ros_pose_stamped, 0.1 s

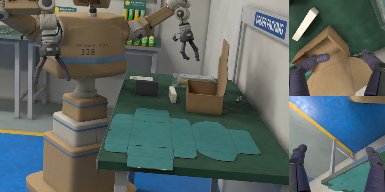R 330 -373 912, 20 0 -98, 0 100 0, 126, tips 0 -74 146, 0 74 147. L 394 371 966, 33 6 -94, -18 98 0, 68, tips 0 63 146, 0 -22 131. Base. Camera 1937 -1234 1347, -74 63 -26, 63 77 8
right_pose: {position: {x: 0.3303, y: -0.3727, z: 0.9120}, orientation: {x: 0.001, y: 0.995, z: 0.000, w: 0.103}}
right_gripper: {position: 0.1261}
right_thumb: {thumb_x: 0.0000, thumb_y: -0.0744, thumb_z: 0.1461}
right_index: {index_x: 0.0000, index_y: 0.0737, index_z: 0.1467}
left_pose: {position: {x: 0.3935, y: 0.3715, z: 0.9660}, orientation: {x: -0.087, y: 0.981, z: 0.015, w: 0.172}}
left_gripper: {position: 0.0680}
left_thumb: {thumb_x: 0.0000, thumb_y: 0.0630, thumb_z: 0.1464}
left_index: {index_x: 0.0000, index_y: -0.0217, index_z: 0.1311}
base: {forward: 0.0000, left: 0.0000, turn_left: 0.000}

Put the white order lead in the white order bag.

right_pose: {position: {x: 0.3305, y: -0.3725, z: 0.9119}, orientation: {x: 0.001, y: 0.995, z: 0.000, w: 0.102}}
left_pose: {position: {x: 0.3937, y: 0.3718, z: 0.9658}, orientation: {x: -0.087, y: 0.981, z: 0.016, w: 0.172}}
left_gripper: {position: 0.0628}
left_index: {index_x: 0.0000, index_y: -0.0157, index_z: 0.1312}
base: {forward: 0.0021, left: 0.0077, turn_left: -0.027}
